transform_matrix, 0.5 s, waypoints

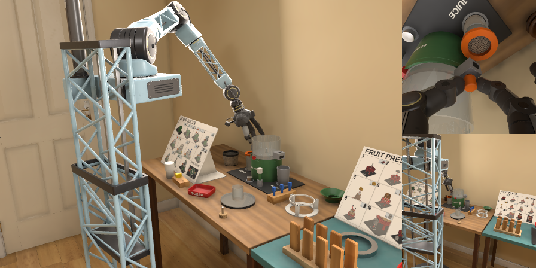R 740 22 175, 25 -31 -92, 87 49 7, 12, tips 0 -17 173, 30 96 175, 0 18 177, -30 95 176. Camera -668 -1169 707, 64 73 -25, 74 -67 -5
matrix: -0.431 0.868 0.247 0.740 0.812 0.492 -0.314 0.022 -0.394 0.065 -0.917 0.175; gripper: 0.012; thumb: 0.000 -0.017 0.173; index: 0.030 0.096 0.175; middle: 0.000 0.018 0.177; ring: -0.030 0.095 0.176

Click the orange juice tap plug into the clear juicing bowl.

matrix: -0.315 0.928 0.198 0.741 0.867 0.367 -0.338 0.021 -0.386 0.065 -0.920 0.172; gripper: 0.001; thumb: 0.000 0.010 0.159; index: 0.030 0.095 0.175; middle: 0.000 -0.029 0.149; ring: -0.030 0.095 0.175
